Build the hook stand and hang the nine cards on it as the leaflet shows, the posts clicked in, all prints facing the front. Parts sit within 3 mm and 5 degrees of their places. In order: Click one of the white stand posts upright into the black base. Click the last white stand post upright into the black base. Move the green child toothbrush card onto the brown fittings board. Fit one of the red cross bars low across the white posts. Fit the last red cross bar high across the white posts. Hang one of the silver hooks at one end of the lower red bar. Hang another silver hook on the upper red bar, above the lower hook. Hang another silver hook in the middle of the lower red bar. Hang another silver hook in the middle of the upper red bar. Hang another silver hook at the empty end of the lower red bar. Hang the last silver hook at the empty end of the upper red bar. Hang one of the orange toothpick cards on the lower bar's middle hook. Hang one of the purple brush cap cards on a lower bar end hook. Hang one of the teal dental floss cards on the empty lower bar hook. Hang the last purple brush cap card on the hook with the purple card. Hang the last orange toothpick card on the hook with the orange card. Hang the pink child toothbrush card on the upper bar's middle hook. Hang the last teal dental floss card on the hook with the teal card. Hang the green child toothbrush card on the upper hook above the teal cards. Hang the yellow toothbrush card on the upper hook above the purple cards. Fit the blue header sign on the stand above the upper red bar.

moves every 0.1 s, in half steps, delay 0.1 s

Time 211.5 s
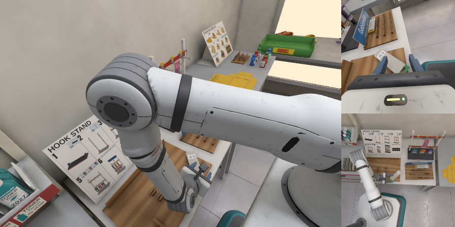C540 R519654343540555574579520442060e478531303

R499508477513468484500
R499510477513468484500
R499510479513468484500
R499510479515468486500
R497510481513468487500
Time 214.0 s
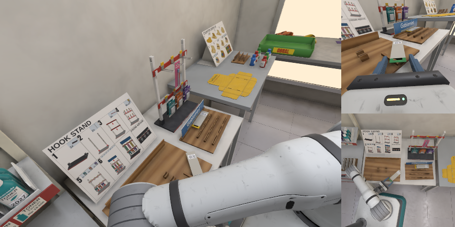C540 R515664339482517597598501518060e477576276

hold
R500500500500500500497
R500500500500500500496
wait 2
R500500500500500500497
hold
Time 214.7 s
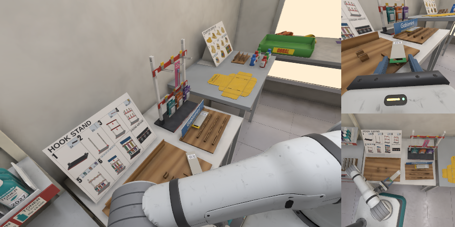C540 R515665339482517597598501518056e477576277

R500500500500500500497
hold
R500498500500500500497
hold
R500500500500500500497
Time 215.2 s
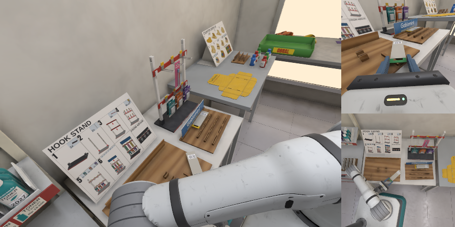C540 R515665339482517597598501518047e477576277

hold
hold
hold
R500500500500500500497
R500500500500500500496
R500500500500500500508
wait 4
R500488500
R500476500
